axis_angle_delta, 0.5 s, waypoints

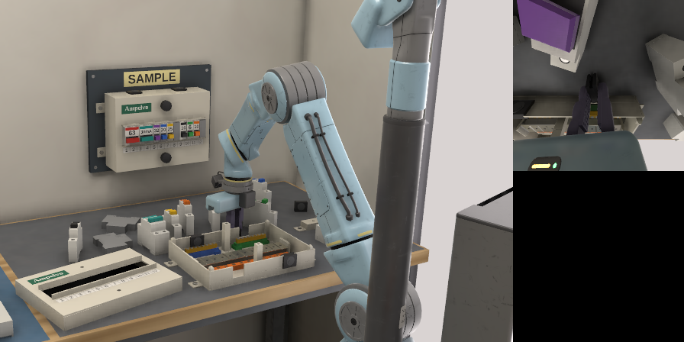R 540 -165 27, 0 1 -100, -7 -100 -1, 12. Base. Camera -511 980 621, 63 -72 -28, -75 -66 4

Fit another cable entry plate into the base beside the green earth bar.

position: 0.0 0.1 2.5; rotation: 0.00 0.00 1.00 17.2; gripper: 0.7
base: 0.0 0.0 0.0
